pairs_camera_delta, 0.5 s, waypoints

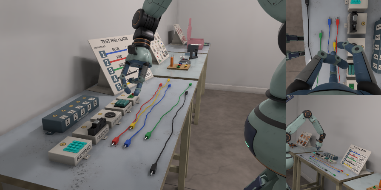R -28 -14 776, -15 98 -14, -69 0 72, 29, tips 0 28 102, 17 10 147, -17 10 147. Base. Camera 378, 0 -94 -33

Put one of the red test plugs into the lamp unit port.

position x=-21 y=+67 z=-20 rotation rx=-14.7 ry=+35.1 rz=-5.1 grip=-1 thumb thumb_x=+0 thumb_y=+0 thumb_z=+0 index index_x=+0 index_y=+0 index_z=+0 middle middle_x=+0 middle_y=+0 middle_z=+0 | base forward=+0 left=+0 turn_left=+0.0
